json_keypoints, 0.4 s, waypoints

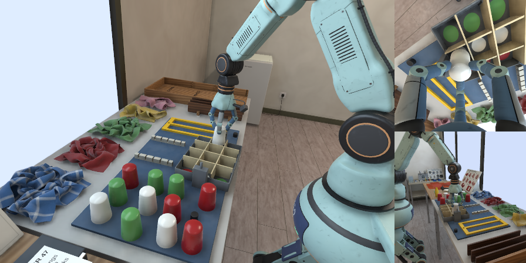R 358 -250 922, 0 0 -100, 86 51 0, 38, tips 0 -27 146, 23 13 146, -24 14 146. Base. Camera 265 562 1331, 20 -86 -47, -96 -26 8
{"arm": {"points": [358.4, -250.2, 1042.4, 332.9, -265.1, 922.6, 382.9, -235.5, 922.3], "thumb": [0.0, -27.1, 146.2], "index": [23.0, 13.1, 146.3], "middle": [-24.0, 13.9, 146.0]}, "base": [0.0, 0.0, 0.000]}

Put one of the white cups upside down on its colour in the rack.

{"arm": {"points": [358.5, -250.2, 1005.2, 339.4, -261.4, 885.3, 376.6, -239.3, 885.2], "thumb": [0.0, -19.0, 143.4], "index": [12.0, 6.4, 141.4], "middle": [-14.1, 8.1, 142.2]}, "base": [0.0, -0.2, 0.000]}
